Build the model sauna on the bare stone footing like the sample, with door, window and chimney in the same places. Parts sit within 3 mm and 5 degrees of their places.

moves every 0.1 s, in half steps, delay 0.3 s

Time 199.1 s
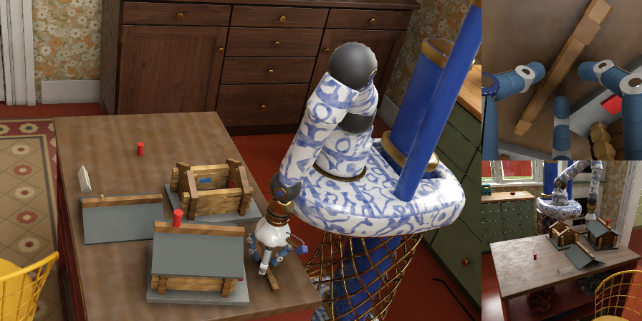C534 R566758514501600501405501469037t500473646i523513647m478513647e583615515

Rt500501500i498499499m501499499
Rt500503498i495497497m504497497
Rt500505497i492495496m507495496
hold
Rt500506498m506496498
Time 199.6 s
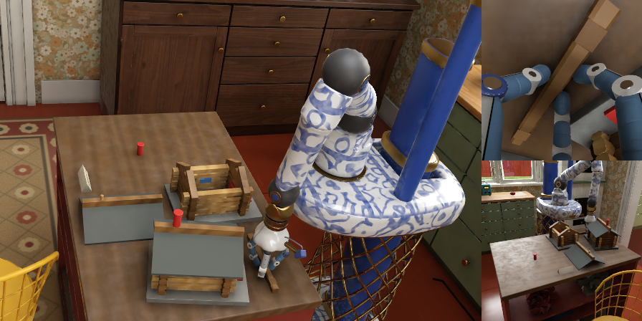C534 R566761514501600500405501469026t500478647i517510647m483510647e580618514

hold
Rm503497499
Rm502496499
R500498500
R500486500t500505498m502497498
R499472502500502500500i498497499m501498499
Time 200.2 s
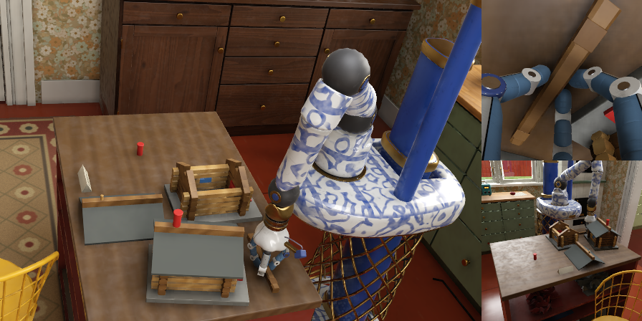C534 R566761514501600500405501469018t500479646i512509645m488509645e580618514

R495460507500506500500i499497499
R493450512500508500500t500504498
R486434521500516500500
R480416531500522500500
R474402537500528500500t500504499i499498499m500498499
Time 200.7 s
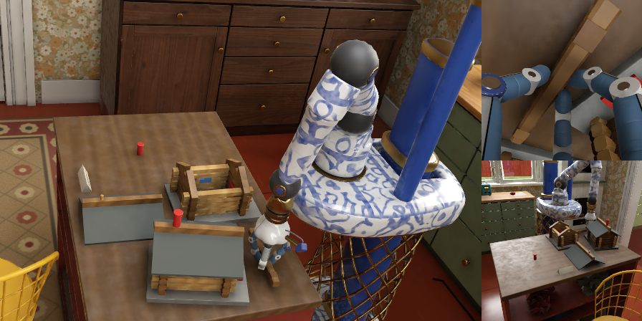C534 R566755515501600500404501471019t500479646i512509645m488509645e584614516

R469394544501532498500
R461398554501540498500
R452410568501550498500
R440440583501560498500e500484530
R431468592501568496500
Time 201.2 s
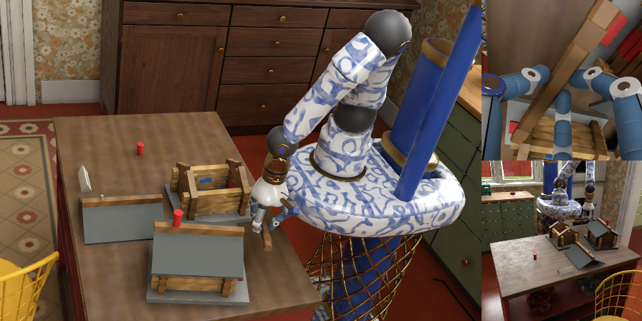C534 R559731524502600499400501494019t500478646i512509645m487509644e599600528

R428488595501574496500
R427494597503574497500
R429496598503572499500
R429496596503570499500m501498500
R436500590501564496500e419540484
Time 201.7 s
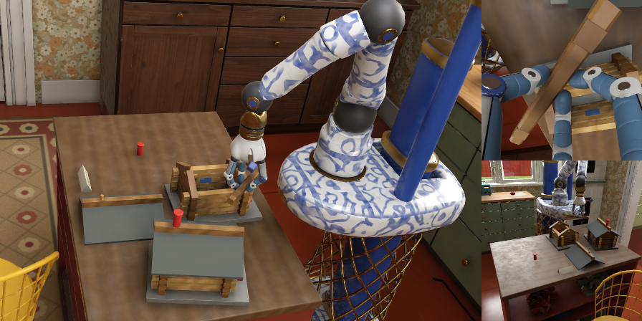C534 R543720546504600497413505550019t500479646i512509645m487509644e596596536

R443504577501558496500
R455514560503546499500
R467522545503534499500
R482526527502520501500
R492526510
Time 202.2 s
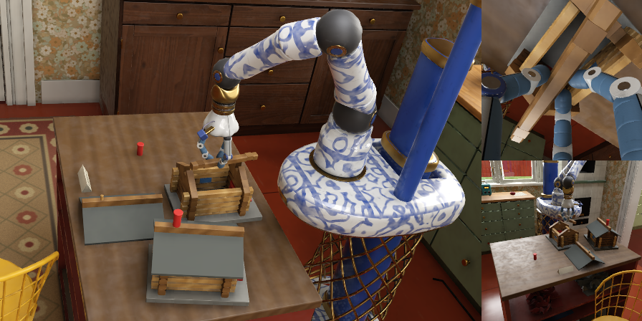C534 R527720568505600496455506589019t500479646i512509645m487509645e575606532

R499516502
hold
R500500500
hold
hold
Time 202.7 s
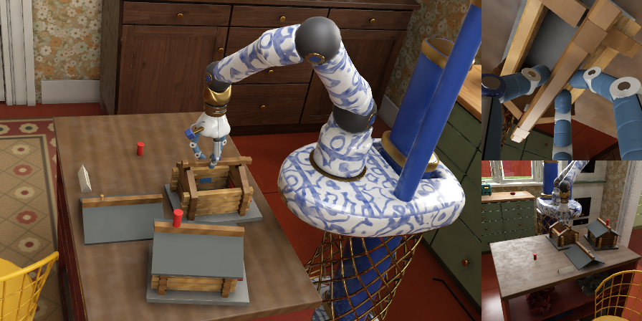C534 R523725573505600496467505594019t500479646i512509645m487509645e566611532

R498502499499500497500
R498506499
R498510499499500497500
R500510500
R500510500
R500510500
R498512499
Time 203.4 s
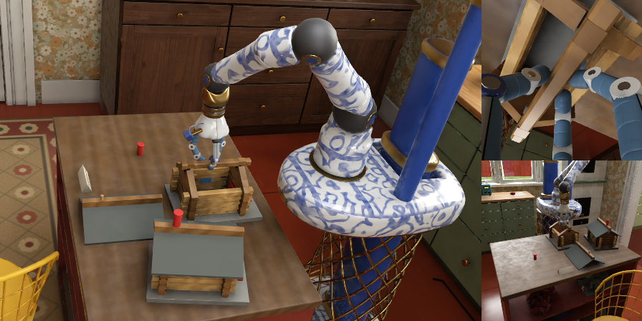C534 R523727572506600495467506594019t500479646i512509645m487509645e564612532

R494514498
R494512498
R498508499i500497500m501498499
R500504500
R500504500
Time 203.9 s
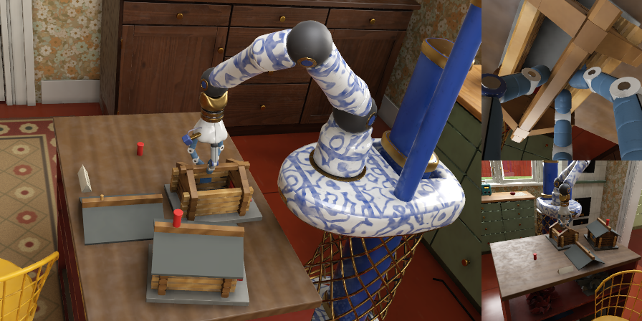C534 R522730572506600495467507594019t500479646i512509645m487509645e562614532

R500504500
R500504500
R500504500
hold
hold
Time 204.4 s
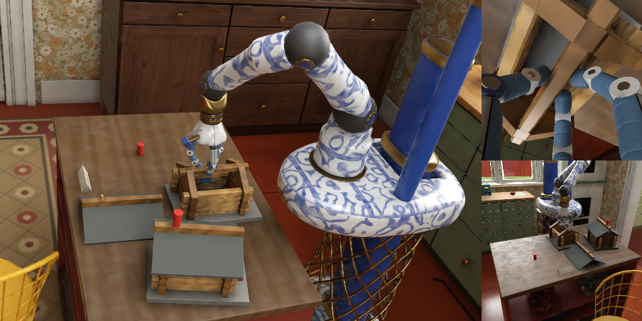C534 R522732572506600495467506594019t500479646i513509645m487509645e561615532

hold
R499500502
Rt500503499i499498499
Rt500501500i500499500m500499500
R500500500t500499500i501500500m499500500
Rt500499500i502501500m499501500
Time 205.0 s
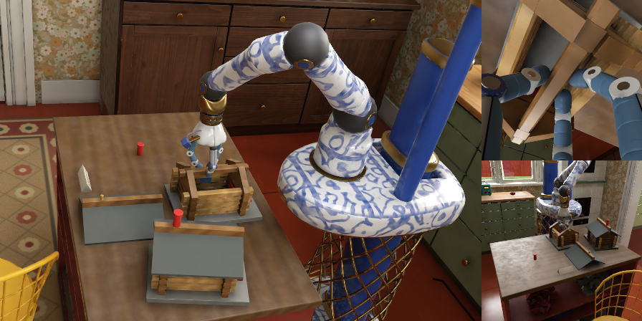C534 R522732572506600495467506594019t500478646i513509645m487509645e561615532

Rt500498500i502501500m498501500
Rt500498500i503501500m497502500
Ri502501500
Ri504502501m496501501
R500498500t500501500i505502501m496501501
R500486500m496501501e506498494
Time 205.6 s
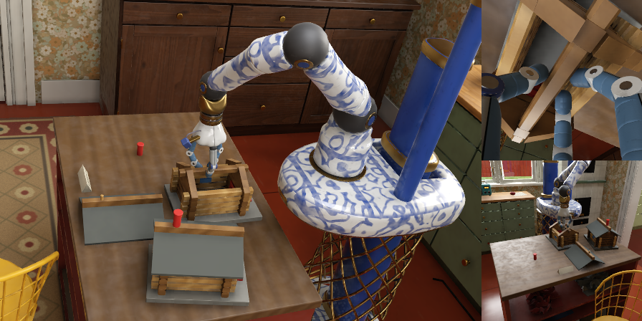C534 R522732572506600495467506594024t500476647i514510645m486510645e560616532

R496472499t500499500i505502501m495502501
R486462493t500497500i505502501m495502501
R469460485500502500500
R442464473502502501500
R414474461503502503500i501500500
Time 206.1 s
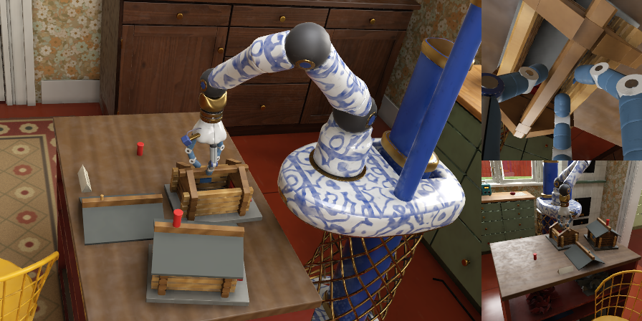C534 R522730572506600495467506594031t500476647i520512646m481512646e562615532

R396490452503502503500e470546478
R390508450503504503500e458560481
R393532449502504505500e450568486
R398550453e445574493
R406558455501502504500e448576498
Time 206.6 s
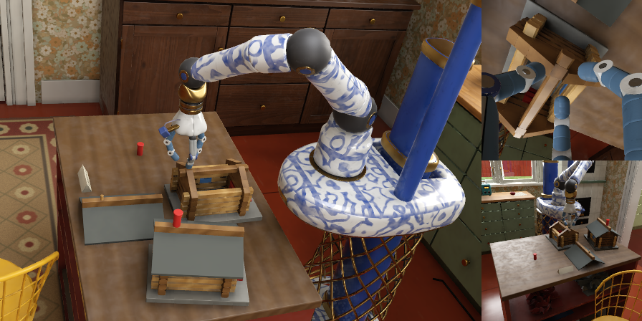C534 R505722564505600497468504595038t500473647i523514647m477514646e561619528

R415556459501502504500e452574504
R427548467500502506500e461564507
R440542472
R459534483
R478528490
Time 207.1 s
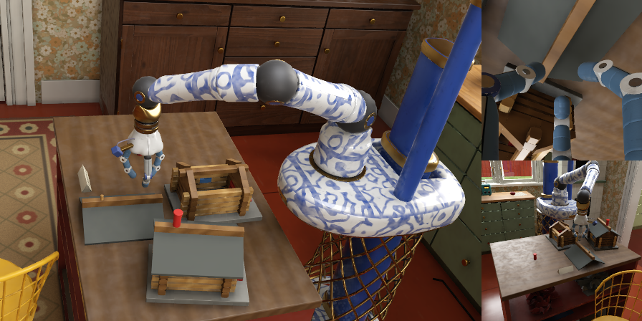C534 R479733552503600500470501595038t500473647i523514647m477514646e547638526

R491516497
hold
hold
R500500500
R500502500
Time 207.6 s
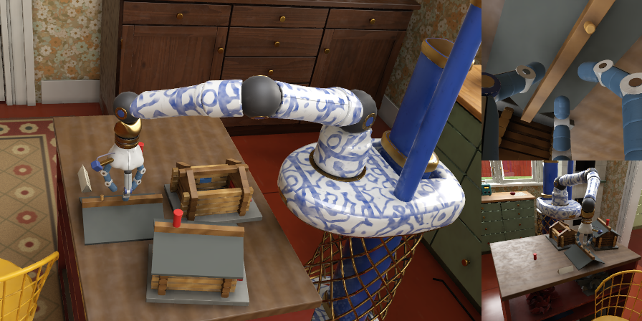C534 R470741548502600500471501596038t500473647i523514647m477514646e541648528

R500516500
R497528501t500503500i497498500m502499500
R497532501t500506500i495497500m504497500
R500526500
R500514500501500503500t500506500i495497500m504497500
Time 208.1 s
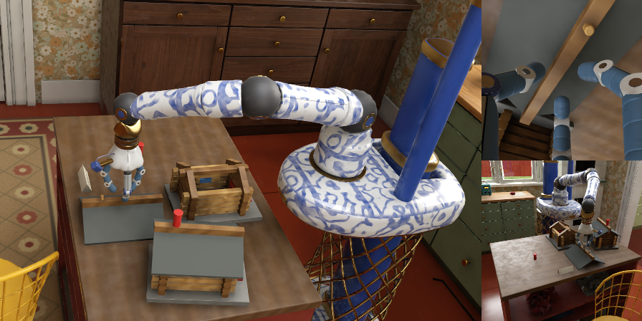C534 R470742548501600499471501596038t500473647i523514647m477514646e541648528

Ri496498500m504498500
Rt500503498i496498498m504498498
Rt500506497i492496496m507496496
Rt500510495i488493493m511493494
Rm510493495
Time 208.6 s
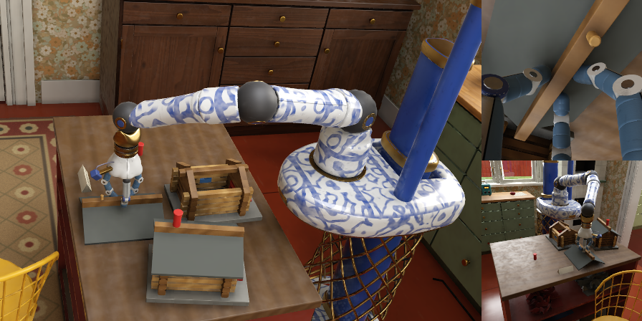C534 R469748548500600500471500596025t500480647i518510647m482510647e540651528

Rt500511496i493493496
Rt500511495i496493498m505494497
Ri498493498m503494498
Rt500511495m503493498
R500496500
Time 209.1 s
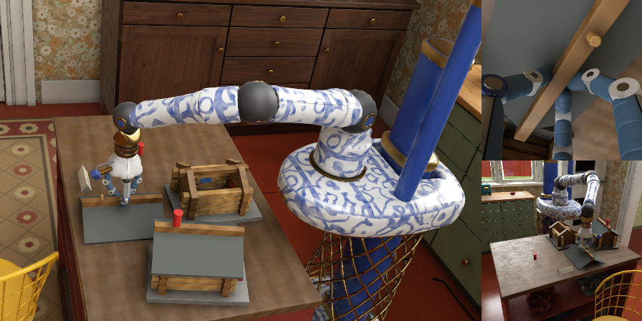C534 R469748548500600500471500596014t500481646i509509644m490509643e540651528

R500484500
R502470501i498492497m502492497
R504458501
R508448503
R513430505i499492498e519460494
R522412510e526448492
R529392513e536434496
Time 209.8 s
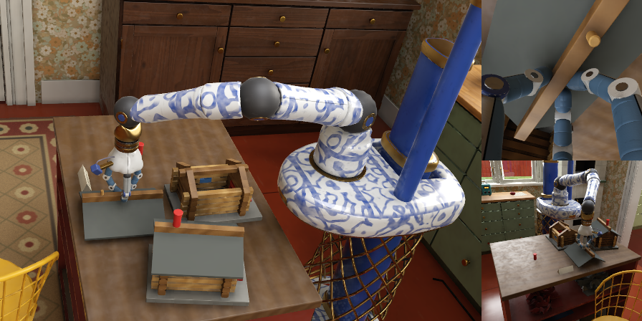C534 R470743548500600500471500596014t500481646i510508644m489508644e541648528

R538384518t500511495i494495496m506495496e542424500
R564408529501498498500e552424497
R592440540e563424495
R610474548501498498500e567430497
R619496553501496498500e565436502
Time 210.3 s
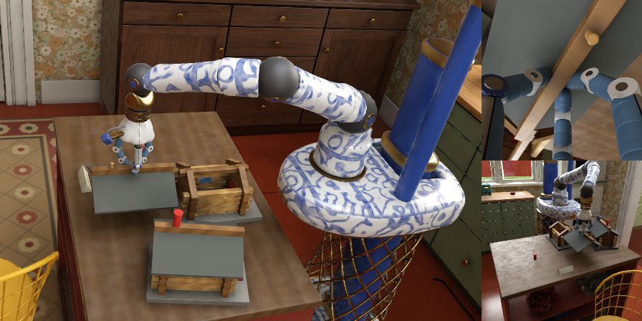C534 R476719551499600500471500596014t500481646i510508644m490508643e550633527

R621506554e561440509
R621508554e558444515
R613510551501498498500i497494498m503494498e551452518
R601514545
R579522535501498498500
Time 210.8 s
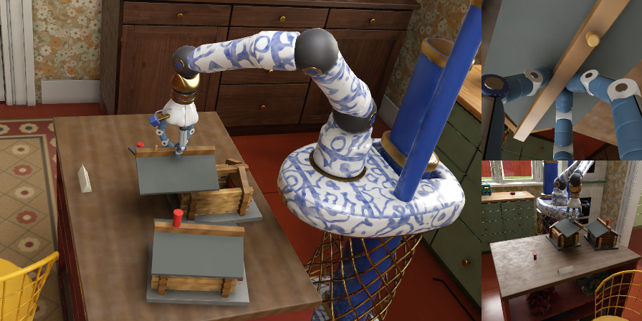C534 R503713563499600499468501595012t500481646i508508643m492508643e567614528

R557530525501498496500
R531532515
R512530507
R504518501
hold
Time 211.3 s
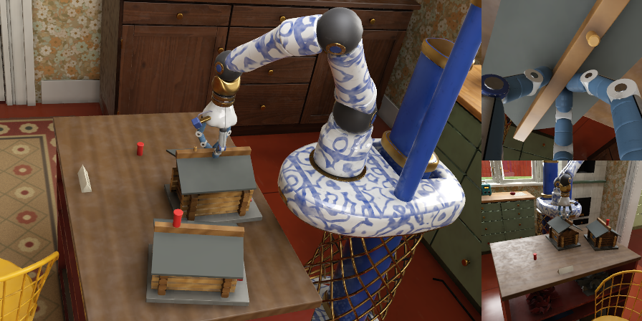C534 R526718573500600499467501594012t500481646i508508643m491508643e575605533

Ri497493497
hold
R499500502
R499504502496498499500
R499508504490498498500
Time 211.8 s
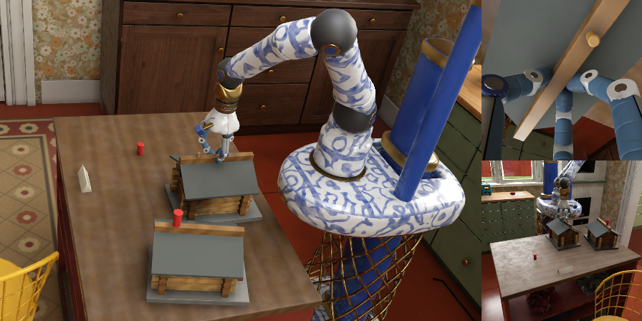C534 R528722574501600499467501594012t500481646i508508643m492508643e573606533

R497510501
R500508500496500499500
R501506498
R500506500i496494497
hold
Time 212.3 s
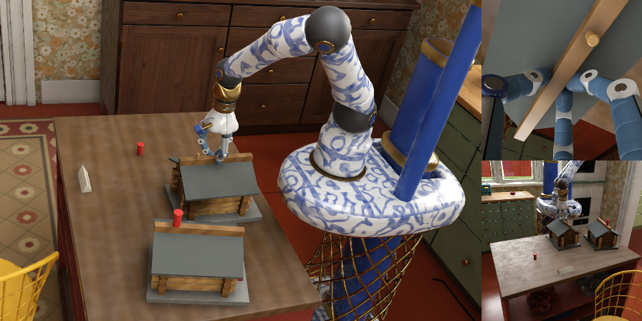C534 R527723574502600495466506594012t500481646i508508643m492508643e570606536

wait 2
Rt500510496i497495498m503495498
R500502500t500507497i499496498m501497498
Rt500502499i499499499m500499499
Rt500499500i501500500m499500500
Rt500499500i501500500m499500500
Rt500498500i502501501m498501501
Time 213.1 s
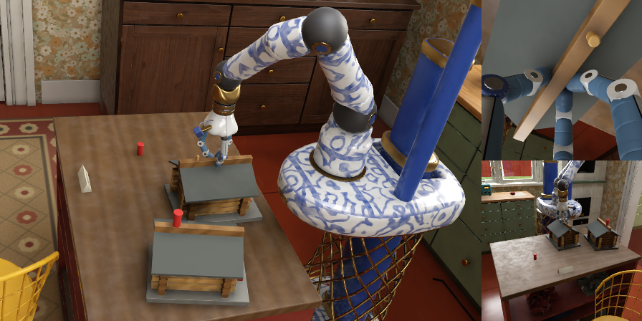C534 R527725574502600494466506594013t500480646i508509643m491509643e569607536

Rt500498500i503501501m497501501
Rt500497500i504502501m496502501
Ri504501500
Rt500499500i502501500m498501500
Ri505501501m496501501
R499496502i506501502m494501502
R497484501i507501502m494501502
R494472504t500498500i507502502m493502502
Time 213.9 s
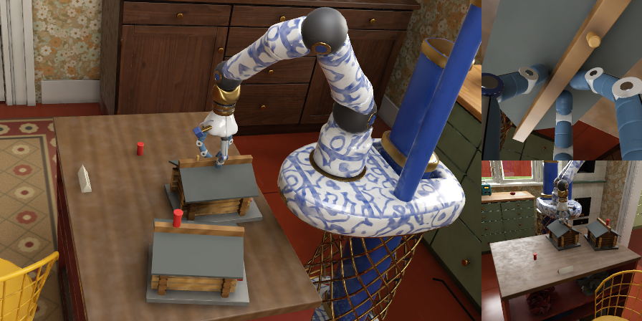C534 R527725574502600495466506594022t500476647i512511644m487511644e569607536

R481468517500496500500t500497500i506502501m494502501
R463472531502494501500
R441492551502490501500t500498500e450526516
R425516567502488501500e420546527
R413538575502486501500e405558538
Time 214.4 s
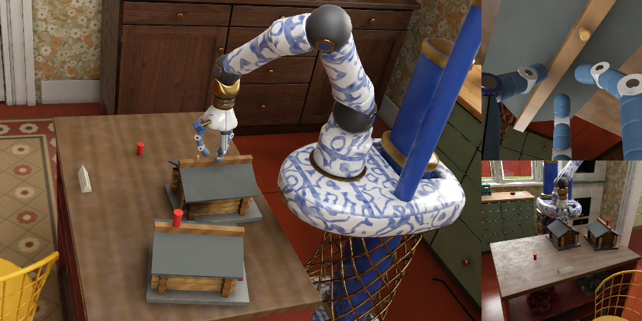C534 R526720575502600495465506593033t500475647i521512646m479513646e570606537

R410550578501484503500e405566546
R412554579503484503500
R410556578503484503500
R410556578503486503500
R411554576502486505500
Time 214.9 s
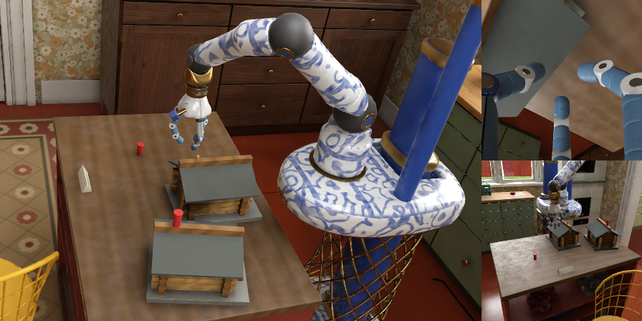C534 R506725592503600496455505589038t500473647i523513646m477513646e551618544

R416552574502486505500
R422550568502486505500
R432546558501488503500e468578561
R445540546501490503500
R463534531
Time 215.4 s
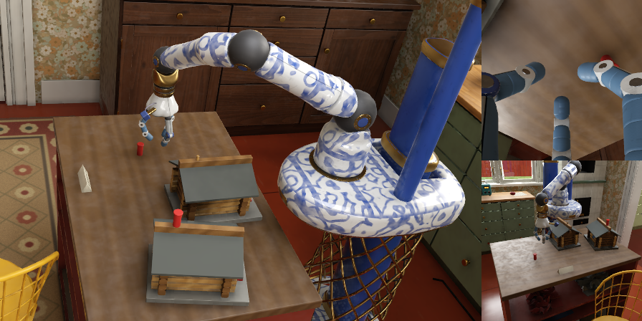C534 R483739611502600498444502583038t500473647i523513646m477513646e533638562

R479526518501496504500
R489516507
hold
hold
hold
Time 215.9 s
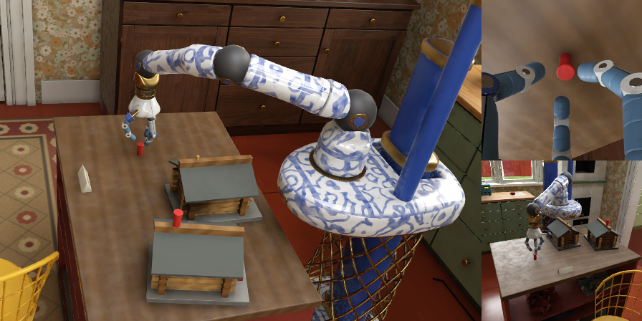C534 R471749622501600499438502578038t500473647i523513646m477513646e527654574

R498518499
R498536499t500503500i498499500m502499500
R498540499t500505500i497498500m504498500
R500530500t500505500
R502518501t500505500i497498500m504498500
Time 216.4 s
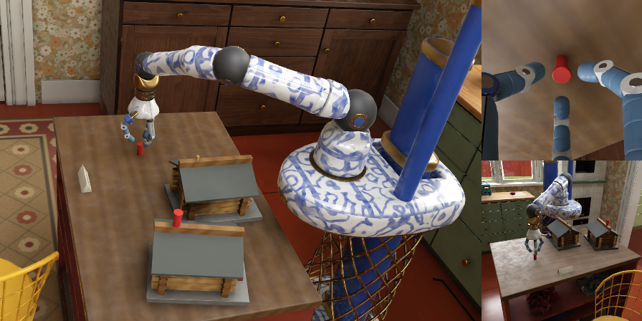C534 R471751622500600499437501578038t500473647i523513646m477513646e527655575

Rt500505500i497498500m504498500
Ri497498500m504498500
Rt500505500i496498500m504498500
Rt500505500m504498500
Rt500505500i496498500m504498500
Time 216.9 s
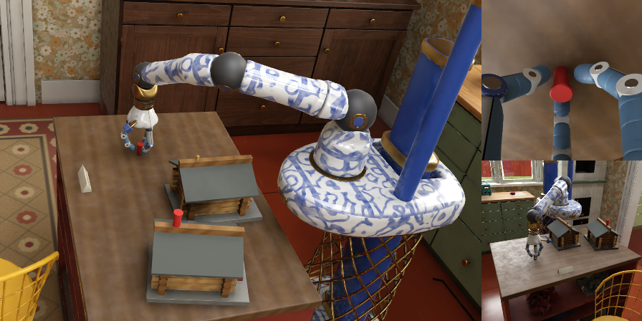C534 R470758622500600499437501578027t500480647i519511646m481511646e526659576

Rt500505500i496498500m504497500
Rt500505500m504497500
Rt500502499i498499499m502498499
Rt500505497i494496496m506496496
Rt500506496i492495495m508495495
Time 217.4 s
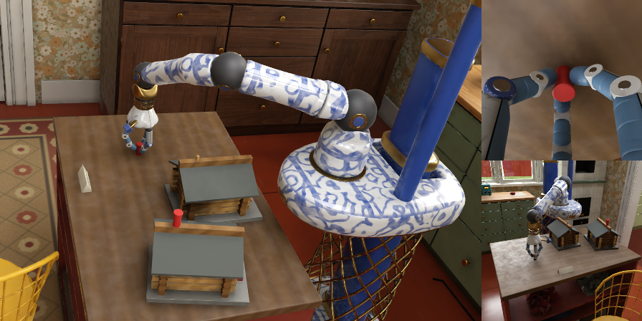C534 R470758622500600499437501578016t500486647i515509647m486509647e526659576

hold
Ri493496497
hold
hold
R500486500
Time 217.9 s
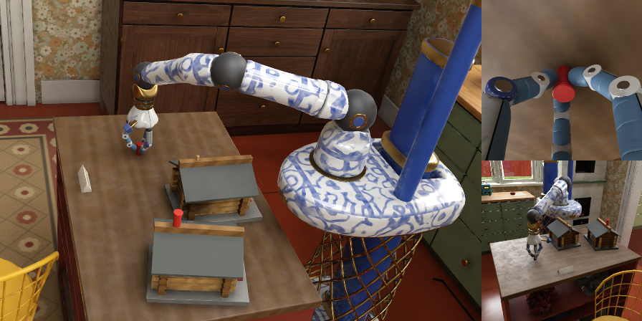C534 R470758622500600499437501578013t500487646i514508646m487508646e526659576

R501470498
R509460488
R519458477500498500500
R534448459501496498500e516442444
R546438442501494498500
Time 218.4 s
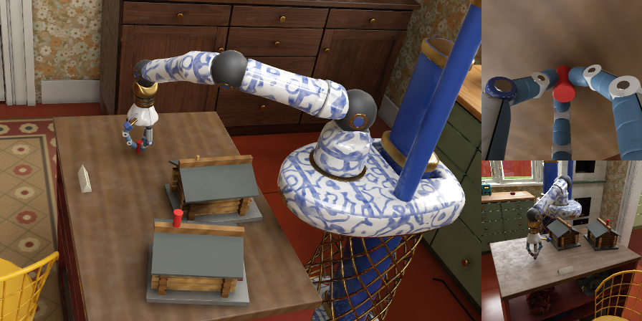C534 R471755622500600499437501578013t500487646i514508646m487508646e526657576

R555430429501492498500
R562426422500492500500
R565426419501492498500
R568426416501492498500e568418429
R567428416499492497500e575424433
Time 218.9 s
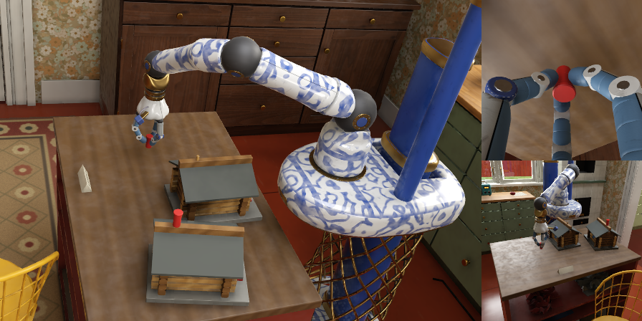C534 R480741611500600500434500575013t500487646i514508646m487508646e532640562

R567430416499492497500
R568430416499492497500
R568432416499492497500
R562438422501492498500
R554448432501494498500e584458473
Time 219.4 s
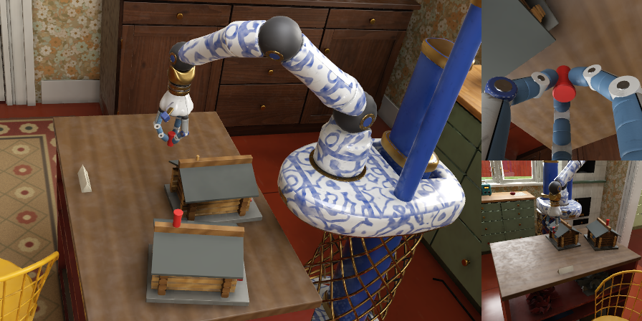C534 R497722590499600500429499570013t500487646i514508646m487508646e550618545

R546470444501494498500m508497496
R535494455
R518512473499498497500
R508522490
R501518498
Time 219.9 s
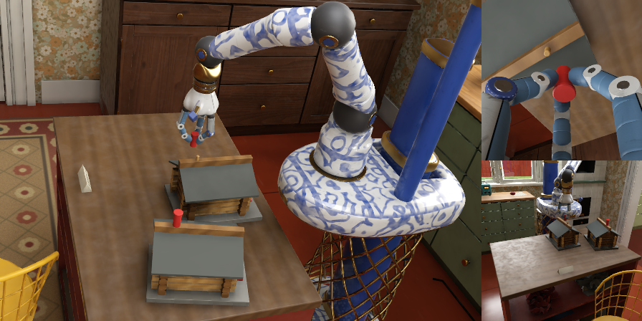C534 R513709571499600500424499566013t500487646i514508646m487508646e574604537

hold
hold
Rt500505498i492497496m507496496
hold
R502502501
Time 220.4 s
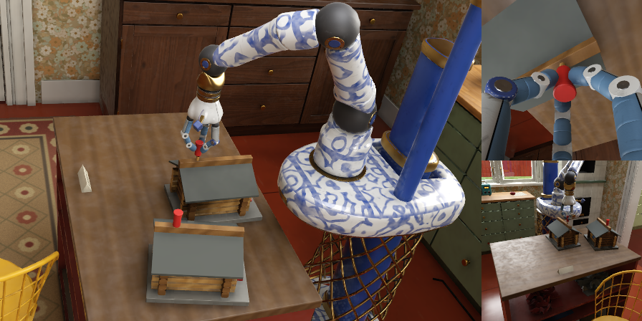C534 R515712568500600499424500565013t500488646i515508646m488508646e574604536

R502506501501500503500
R502506501
R503506499
R500506500
R500506500
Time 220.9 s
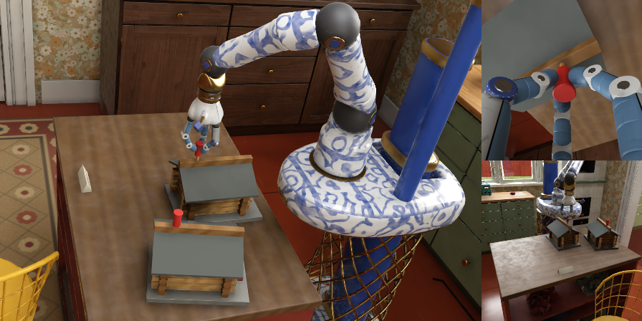C534 R516713568499600500424500565013t500488646i514508646m487508646e574604536

R500506500
R500506500
R500504500
R500502500
hold
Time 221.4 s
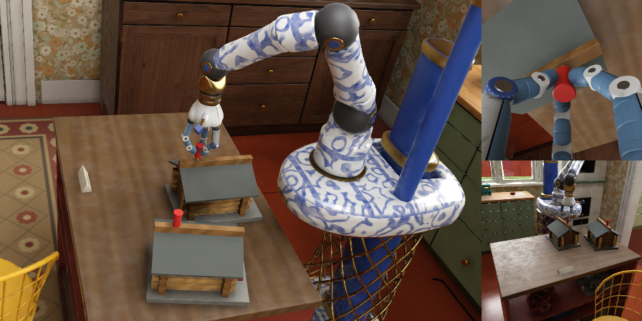C534 R516714568499600500424499565013t500488646i514508646m487508646e574604536

hold
R500504500
R500506500
R500508500
R500508500t500504498i494498497m506497497
Rt500501499i498499499m502499499
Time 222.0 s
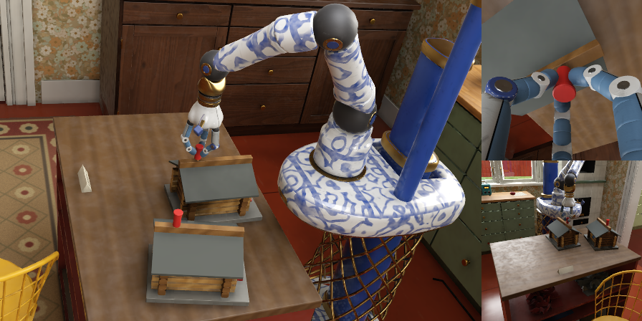C534 R516716568499600500424499565013t500488646i514508646m487508646e573604536

R500502500t500499500i501500500m499500500
Rt500498500i501500500m499501500
Rt500498500i502501500m498501500
hold
Rt500498500i502501500m498501500
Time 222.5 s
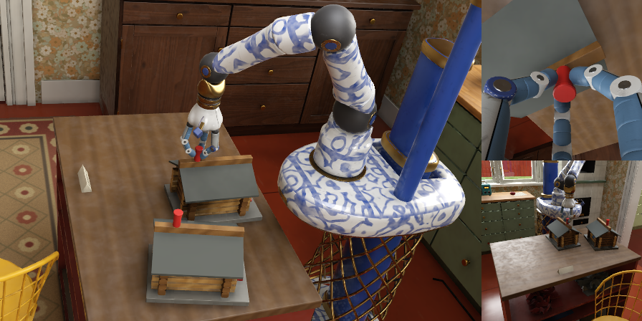C534 R516717568499600500424499565016t500486646i515509646m486509646e572605536

Rt500491500i506504500m494503500
Ri505503500
Ri503502500
hold
hold
